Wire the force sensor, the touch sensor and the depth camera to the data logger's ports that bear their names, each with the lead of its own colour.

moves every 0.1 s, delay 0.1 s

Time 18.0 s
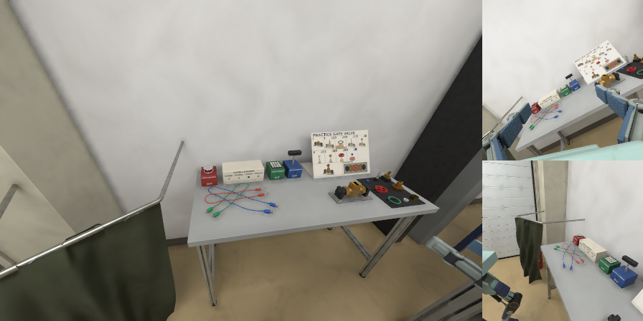C531 R617579305481510598594529515138e570508238

hold
B504502500
B514507500
B527514500
B539521499
B546525499
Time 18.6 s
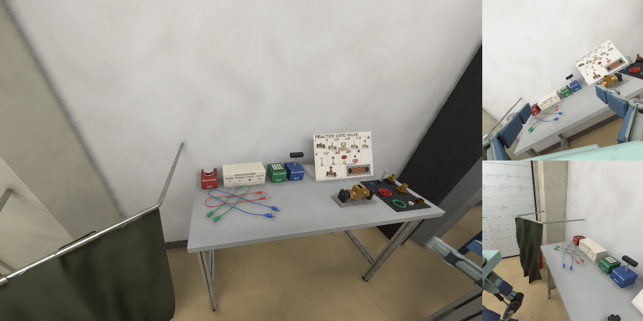C531 R617579305481509598594529515138e571508236

B550527499
B549526500
B545523500
B537519500
B525513499
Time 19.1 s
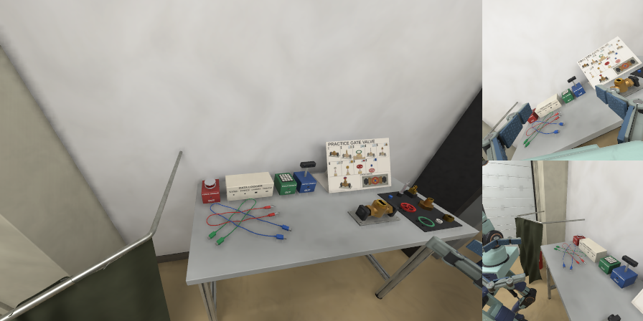C531 R617579304481510598594529515138e571508235

B512507500
hold
hold
hold
hold
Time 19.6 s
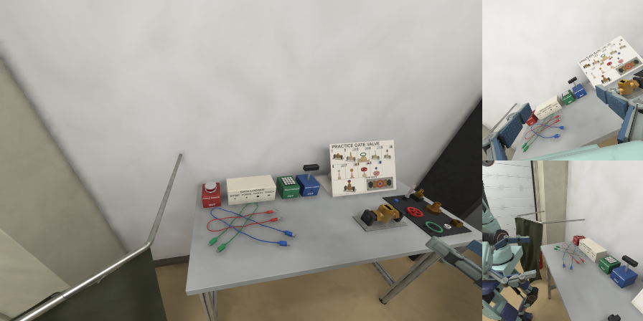C531 R617579305481509598594529515138e570508238

hold
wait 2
R499501501500499500500
R496502502499498499500
R493503505499496498500
R490504507499494497500
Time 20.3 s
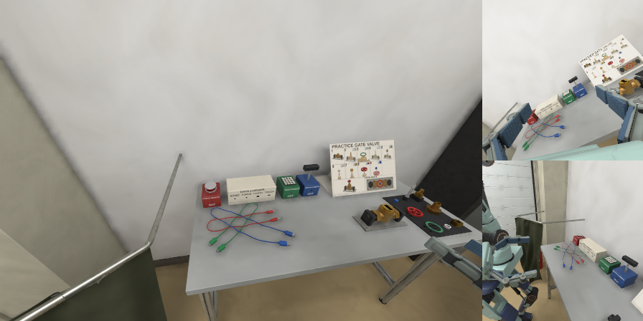C531 R616579305480510597594529516138e570508238

R488506508498492496500
R483508510497490495500
R479510512497488495500
R477511512497487494500e505501509
R475513511497485492500e505501512
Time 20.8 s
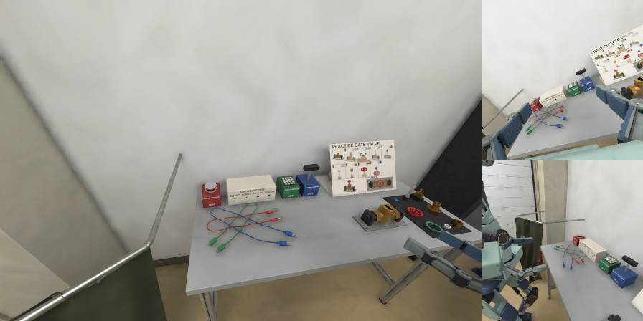C531 R608583310465516592592522531138e572508240

R471514511498482491500e506501511
R469515510498481491500e506502511
R468516508498479490500e505501513
R466517506498477489500e506501515
R466518504499475489500e505502515
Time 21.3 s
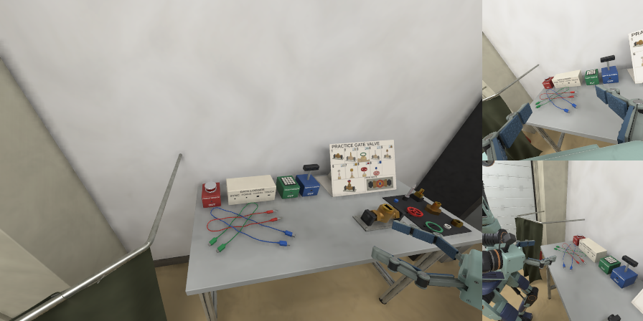C531 R592591316439527575579509561138e575509246

R465520501500473488500e504502517
R466520498501472488500e503502519
R467520496501470488500e502502520
R470521493502469488500e501502521
R473521491504467488500e499502522
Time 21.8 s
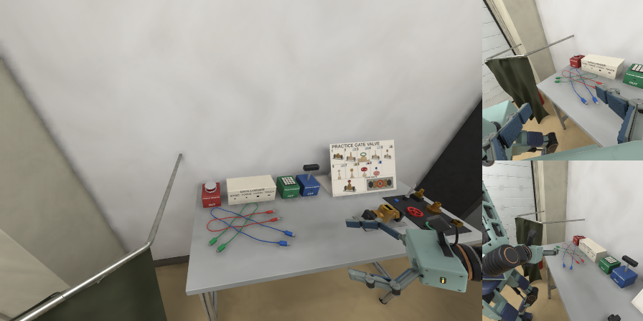C531 R573602316418543537538495592138e578510256

R477521490505466488500e498502523
R480521490505465488500e496502524
R484519491505464489500e494502524
R488518491506462490500e491503525
R492518493507461491500e489503525
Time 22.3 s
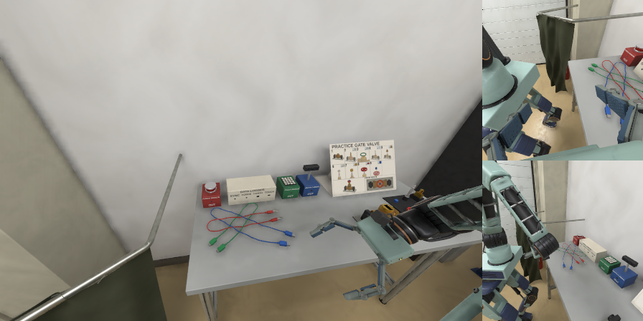C531 R561614311422561486471484594138e576511269

R495518496507461492500e487503525
R498516500507460493500e485503525
R500514505507459494500e482503524
R501512509506460494500e480503522
R500511514506459495500e478503521
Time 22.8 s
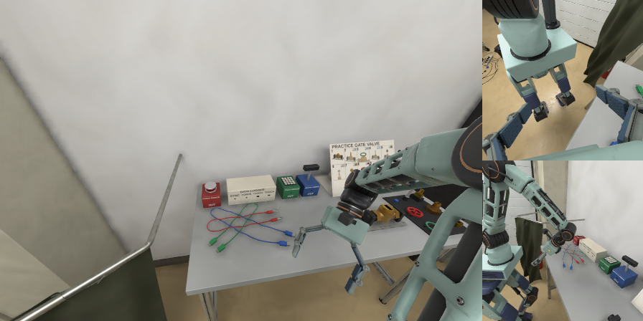C531 R558623310459574447412482544138e569513283

R499509519506459496500e477503519
R498507523505460496500e475503517
R495506527505460496500e474503515
R491504530504461497500e473503513
R487502532503462497500e472503511
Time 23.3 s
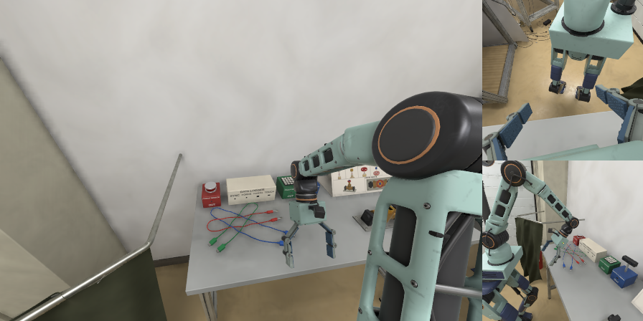C531 R557627320506581441404488474138e556515293

R483501534503462497500e472503509
R479500534503465497500e473502506
R475498534503466496500e472502504
R471497533502467496500e473502502
R468496531502468496500e474502501
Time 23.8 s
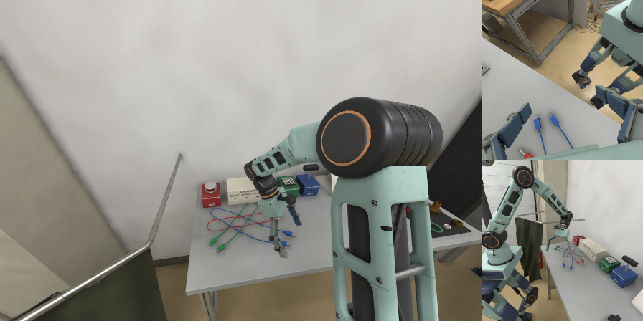C531 R548628338546582465444496417138e540517298

R466495529502470496500e475502499
R463494526501472496500e476502498
R463494523501474496500e479502497
R464494520502476497500e480501495
R465495516501478497500e482501495
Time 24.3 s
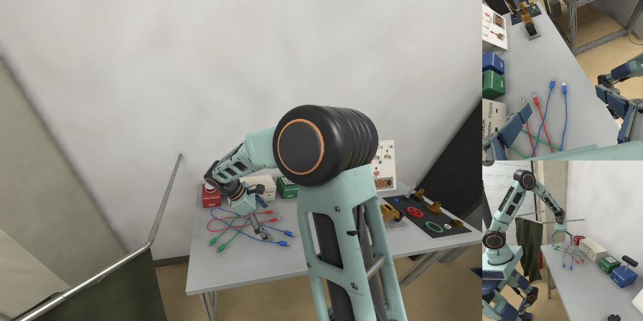C531 R526625355563577503504500400138e527519298

R466494514501480496500e484502495
R468495512502482497500e485502495
R472495509502485497500e488500495
R476495506501487498500e490500496
R478497505501489498500e491501496
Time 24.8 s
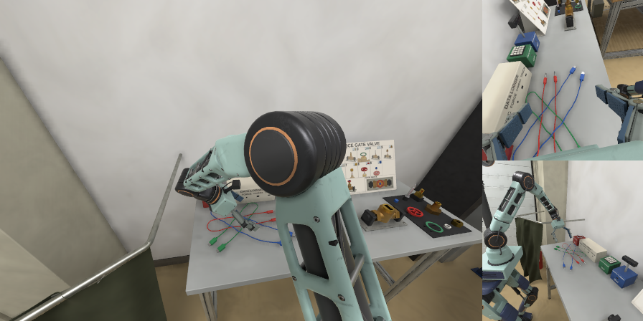C531 R508622362563573527539500408138e518519295

R484497504501492498500
R489498502500495499500
R494499501500497500500
hold
hold
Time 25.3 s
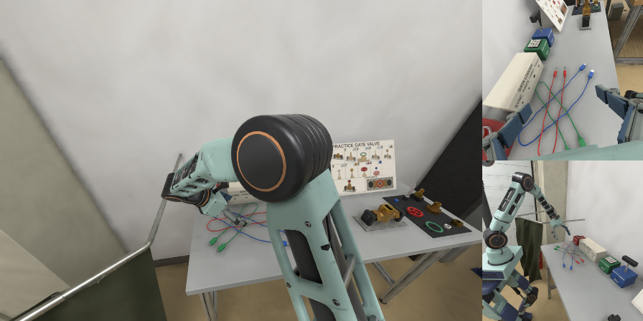C531 R500620364561571536552500414138e515520294

R500500500
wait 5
R502502503500501500494
R505506507500502500476
R510512514500505500500
R514517520500507500460
R519523527500509500464
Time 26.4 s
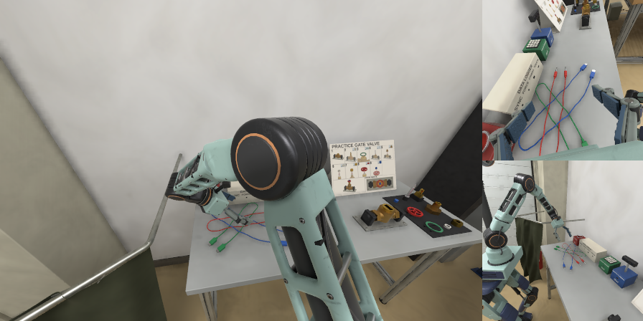C531 R502623367562571534549500413122e514522297

R523526532500511500460
R524528534501511500465
R524528534501511499461
R520524528501510500500
R516519522501508500484
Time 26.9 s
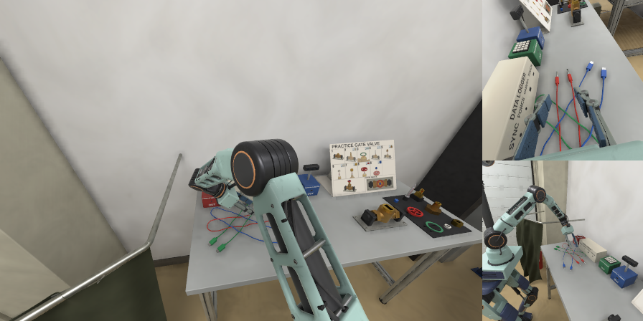C531 R514637384568570521529499404050e512538314

R512513515501504500500
R507508510501502500500
R503503505
hold
hold
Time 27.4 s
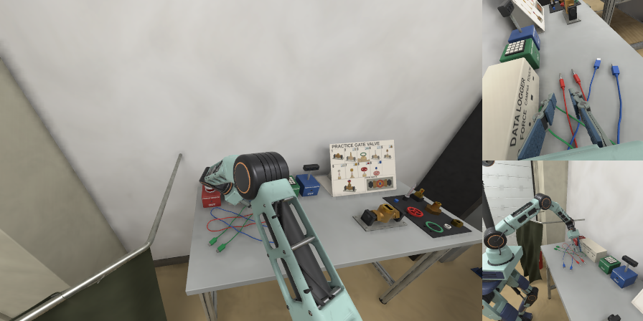C531 R520643392570570515520500402034e512546320

hold
hold
R503502501
R509504502
R518507503
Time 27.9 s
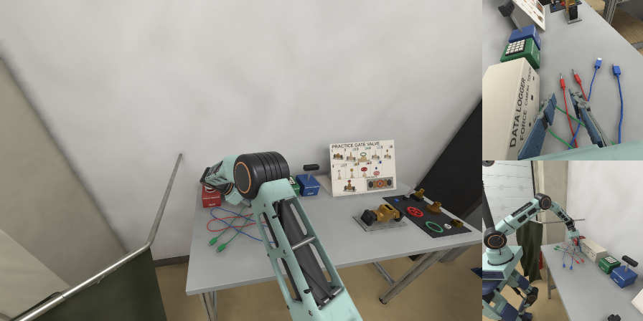C531 R521644392570570515521501402034e513546320

R524509504499500501500
R527513504
R525514505
R518515503
R509513502
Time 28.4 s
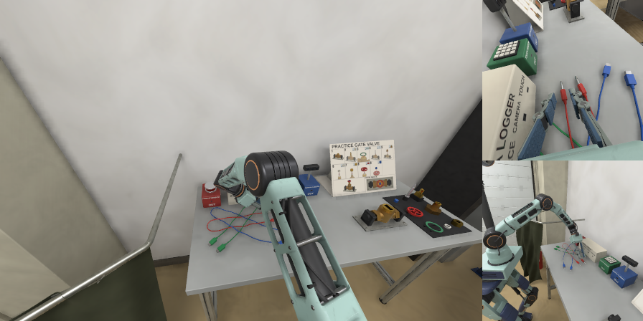C531 R534650395570570514521500402034e518547323

R504511501
R503509500
R502505500
hold
hold
R500502500
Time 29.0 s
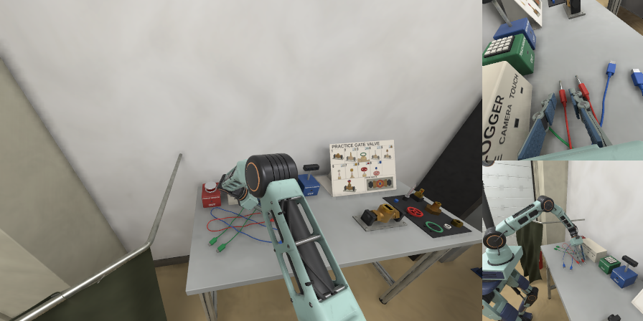C531 R536655395569570515521500402034e519549325

R500504500
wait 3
R500502501
R500500501499501500490
R500500500500501500490
R500500500500500500469
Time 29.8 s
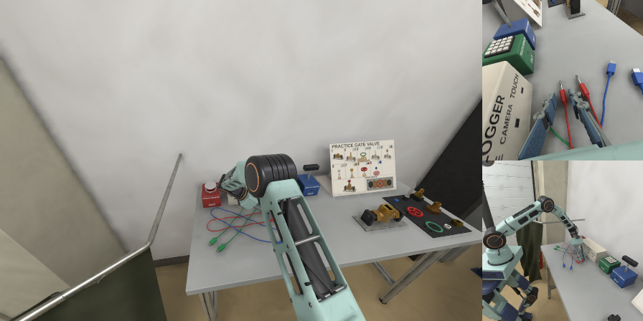C531 R536655395570570514520500402027e518550325

hold
R500500500
hold
hold
hold
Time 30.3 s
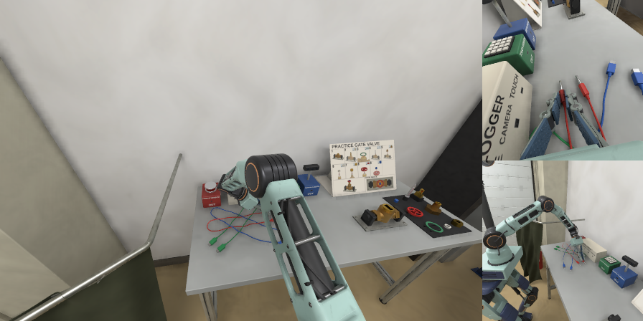C531 R536655395570570514520500402013e518550325

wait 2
R498496500500499500500
R495491499500498500500
R490482497500497500500
R485476495500495500500
R476472492500489500500
R467474489500484500500
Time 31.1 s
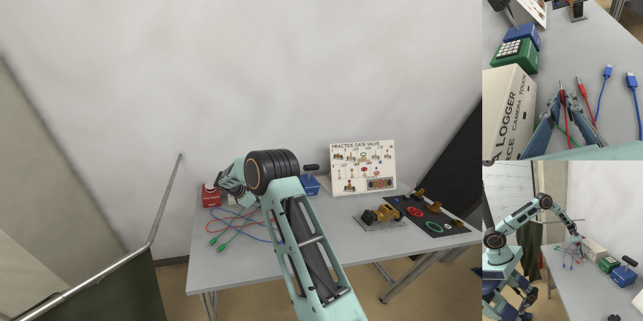C531 R533649394569570517524500403013e518544321

R461484487500479500500
R460494487500475500500
R461499488500474500500
R461500488500474500500
R462500488500474500500
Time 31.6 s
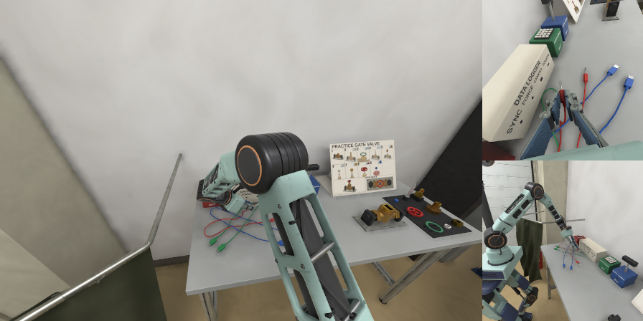C531 R511640387555570545563501422013e514530308

R461500488500474500500
R461500488500474500500
R461501488499474501500
R461500487499474501500
R460500487500473500500
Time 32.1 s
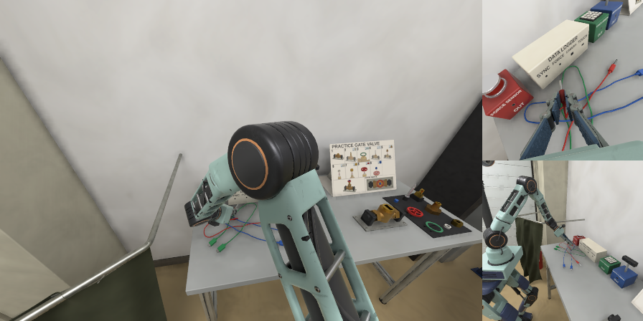C531 R492640381531569565590500457013e513523298

R460500488500474500500e505494494
R462502491500475501500
R473508502500480501500
R483512513500485501500
R492512515500491501500
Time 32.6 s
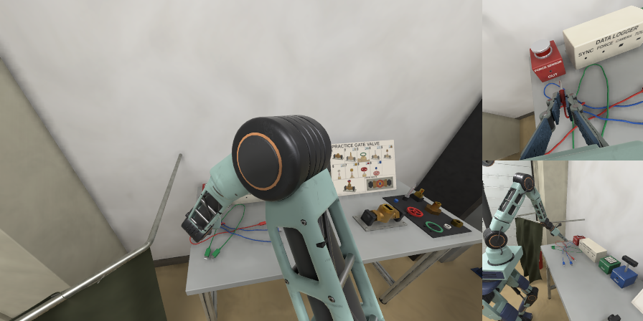C531 R470642376495569572600500507013e515521296

R498507511500495500500
R500503506500498500500
hold
hold
hold
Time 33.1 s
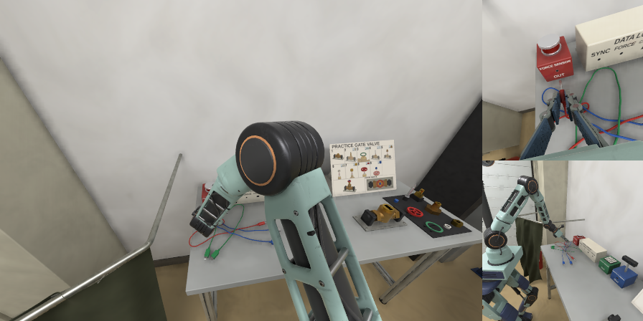C531 R468645380488570571599500516013e516524301

hold
hold
hold
R499500503
R498500507
R496501512
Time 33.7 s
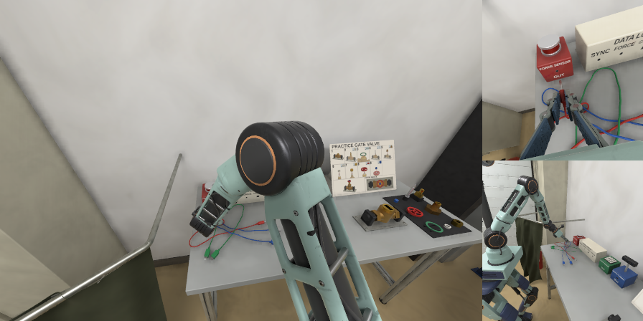C531 R468645381488570571599500516013e516524301

R495501516
R496500515
R498499513
R498500511
R498500509
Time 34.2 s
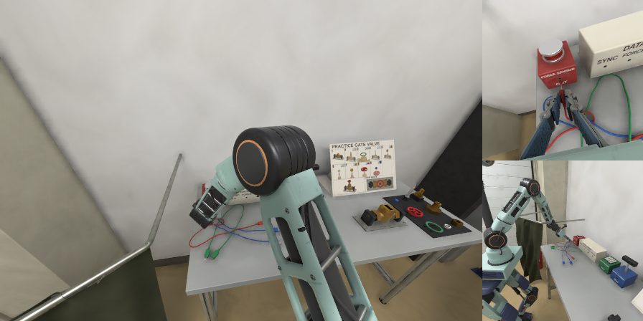C531 R466645388488570571599500516013e514527303

R499500507501500500500
R499500507
hold
hold
R499500504
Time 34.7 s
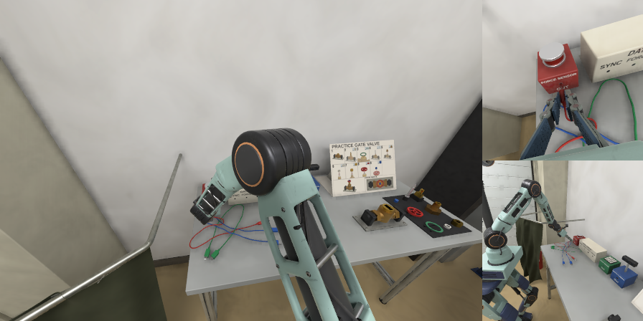C531 R465646392488569571599500516013e514528305

R499500507
R498500510
R498500513
R497500513
R497499515
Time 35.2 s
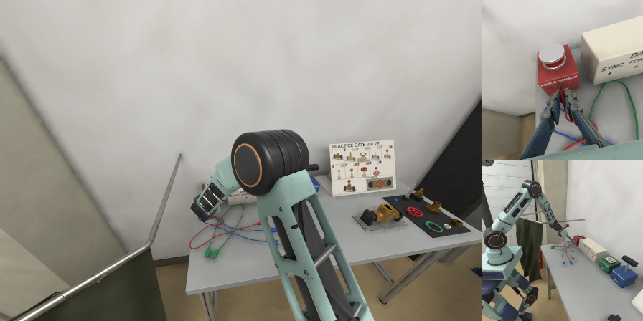C531 R465646394488570570599500516013e513529306

R496500517
R496500518
R497500514
hold
hold
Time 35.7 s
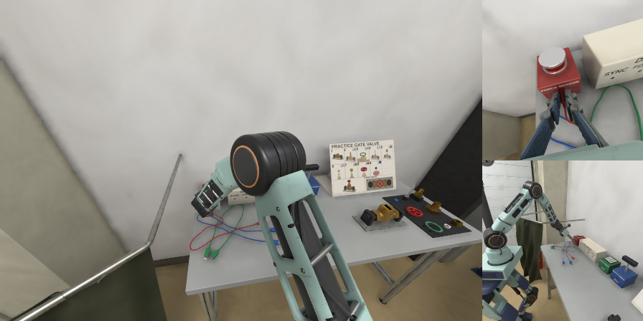C531 R464646398489570570599500516013e513530307

R498500506
R499500503
R499500501
R500499499
hold
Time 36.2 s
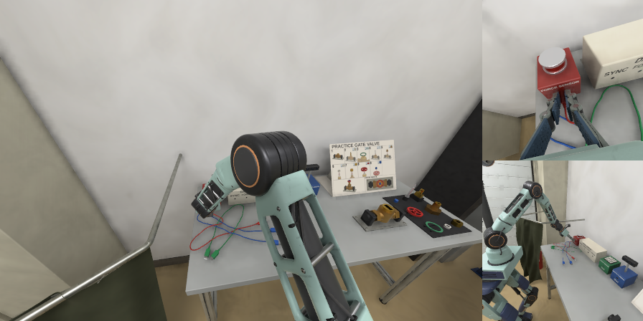C531 R465646397488570571599500516013e513530307

hold
R500499500500500500521
hold
R499500500
hold
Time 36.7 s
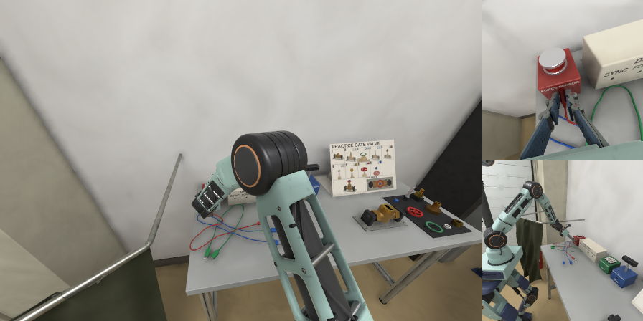C531 R465645397488570571599500516021e513530307

hold
hold
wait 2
R501500500
hold
hold
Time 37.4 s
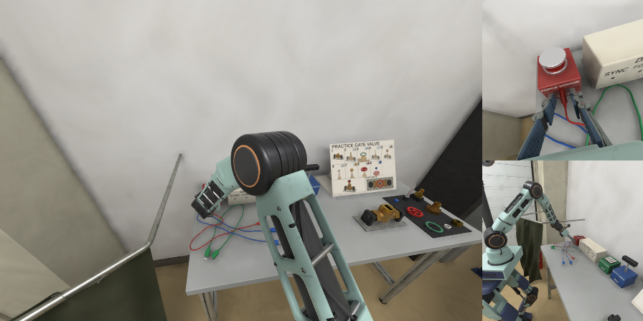C531 R465646397488569571599500516034e513530307

hold
R500497497
R501493493
R502487486
R504482481500501500500
R511481476500508500500
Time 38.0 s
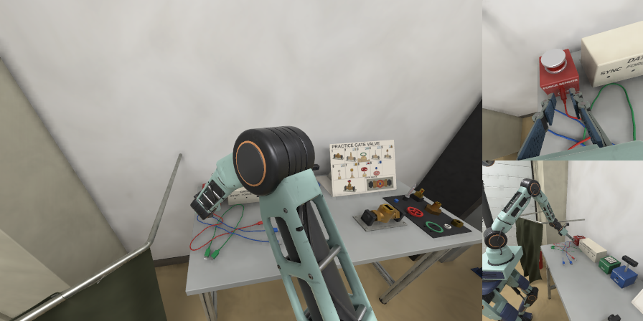C531 R465641392488569571599500516034e514527304

R517483475500515500500
R522489477499520499500
R525495481499524499500
R526499484499526500500
R526500484499526500500
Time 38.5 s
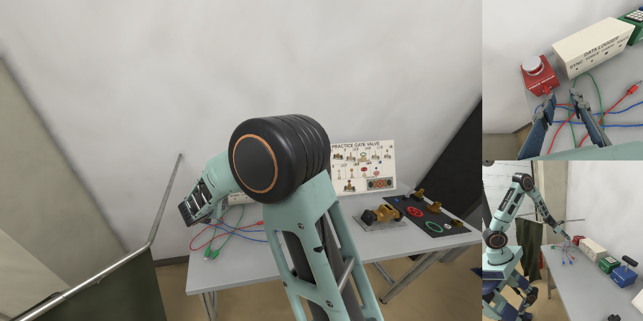C531 R476635381512570571599501483034e514520294

R526501486499526500500
R525503487499526500500
R524505490499526500500
R524507492499526499500
R524509494499526499500
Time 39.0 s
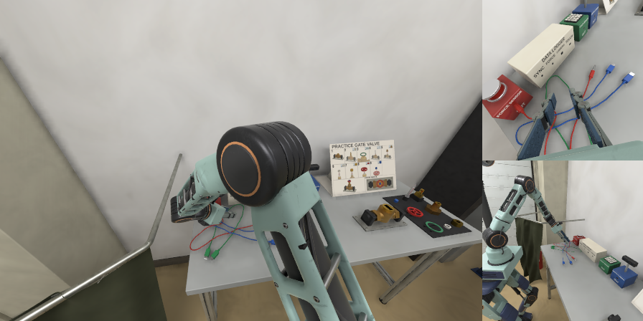C531 R489636374540571558582501443034e510523296

R523510496500525500500
R522511497500525500500
R521511498499523500500
R518510499499519500500
R514508499500515500500
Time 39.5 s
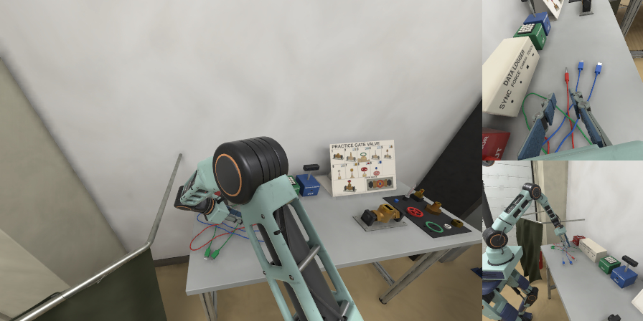C531 R502642372563572530544500410034e506532305

R509505499500511500500
R506503499500507500500
hold
hold
hold
